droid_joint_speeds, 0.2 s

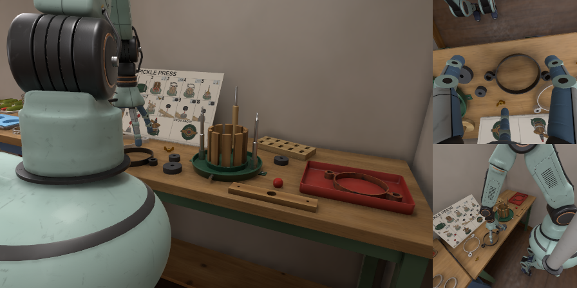R joints -31 26 124 -7 27 -18, 335 202 101, -1 -2 -100, 58 81 -2, 142, tips 0 -82 147, 71 41 147, -71 41 147. Torso joints 315. Base. Camera -321 -384 366, 86 39 -32, 42 -91 2

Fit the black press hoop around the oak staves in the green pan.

[-0.21, 0.25, -0.29, 0.01, 0.00, 0.10, 0.00, 0.000, 0.000, 0.000, 0.000, 0.000, 0.000, 0.000, 0.000, 0.000, 0.000, 0.000, 0.000, 0.00]
